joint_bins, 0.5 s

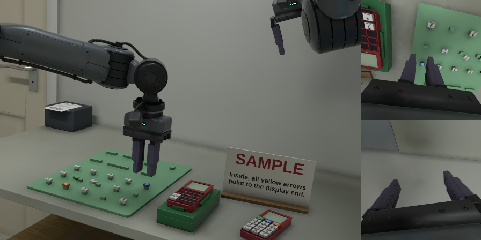R joints 30 8 -24 93 -13 -107 22, 595 -187 364, 30 -30 -91, -11 93 -34, 94. L joints -8 10 -33 94 -29 -81 63, 287 71 71, 0 0 -100, 0 100 0, 24. Torso joints 786. Base. Camera -502 -337 406, 90 38 -24, 40 -91 8

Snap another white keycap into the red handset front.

128 128 128 128 128 128 128 255 124 129 189 119 94 140 101 65 128 128 128 128
